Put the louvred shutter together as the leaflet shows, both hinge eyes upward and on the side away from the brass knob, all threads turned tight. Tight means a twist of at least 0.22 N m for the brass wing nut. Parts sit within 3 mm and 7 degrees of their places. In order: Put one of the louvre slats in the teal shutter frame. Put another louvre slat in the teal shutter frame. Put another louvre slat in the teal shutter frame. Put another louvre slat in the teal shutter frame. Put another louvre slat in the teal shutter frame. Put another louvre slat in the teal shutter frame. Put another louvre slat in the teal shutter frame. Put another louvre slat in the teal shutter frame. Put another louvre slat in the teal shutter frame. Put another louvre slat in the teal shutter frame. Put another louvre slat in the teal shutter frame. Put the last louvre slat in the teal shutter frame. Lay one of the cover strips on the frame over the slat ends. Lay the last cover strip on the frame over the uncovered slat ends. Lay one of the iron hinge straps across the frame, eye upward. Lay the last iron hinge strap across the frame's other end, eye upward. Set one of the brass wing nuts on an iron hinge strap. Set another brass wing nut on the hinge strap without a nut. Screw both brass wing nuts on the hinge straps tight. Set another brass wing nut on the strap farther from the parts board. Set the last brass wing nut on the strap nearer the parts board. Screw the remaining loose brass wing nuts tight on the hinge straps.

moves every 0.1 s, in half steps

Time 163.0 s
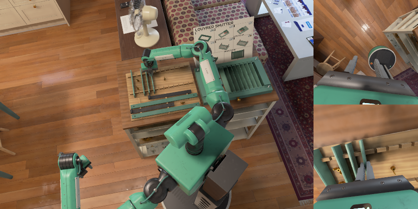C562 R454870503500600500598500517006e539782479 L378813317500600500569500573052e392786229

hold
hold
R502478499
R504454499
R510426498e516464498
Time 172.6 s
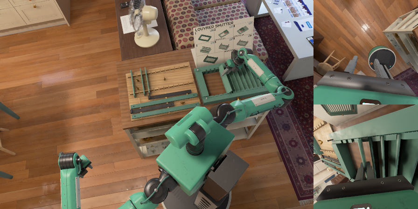C562 R582867492446582482581557514006e647815416 L379813317500600500569500573052e391786229

R486518497e496508506
R482526496e496506506
R481528494e495506508
R483524496
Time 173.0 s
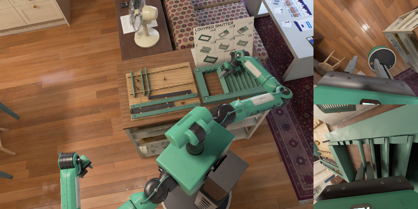C562 R578872492446582482581557514006e646816417 L378813317500600500569500573052e391786229

R492512496
hold
R501498497
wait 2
R501498497500500500510
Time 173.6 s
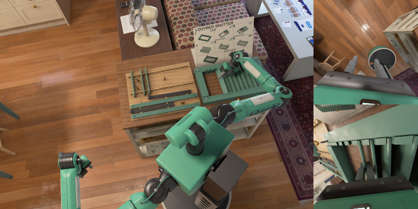C562 R577874491446582482581557514006e646816417 L379813317500600500569500573052e391786229

R501498497500500500506
hold
R502500499
R502496499
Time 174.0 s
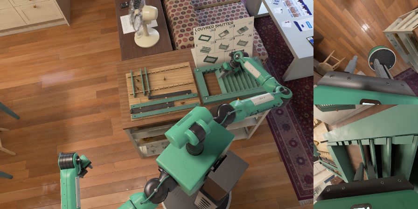C562 R577873491446582482581557514012e646816417 L379813317500600500569500573052e391786229

R511482502
R522466502
R531448503e504494494
R527438505501500497512e503492497
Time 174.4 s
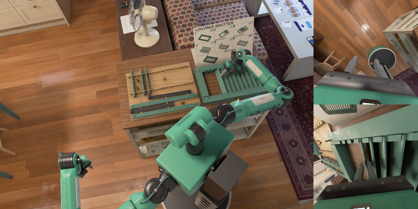C562 R581867492446582482581557514012e647815416 L379813317500600500569500573052e391786229

R496450506502500495500e498490511
R457468505501500491500e493484528
R417482506502500489500e486476548
R389490505503500486500e477470564
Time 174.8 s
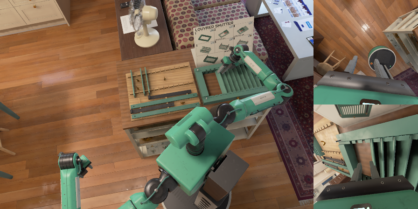C562 R573860494450585483584552515024e645812421 L379813317500600500569500573052e391786229

R375494504505500485500e467464578
R375496504505500485500e459458586
R375496504505500485500e449452592
R375494504505502485500e436446597
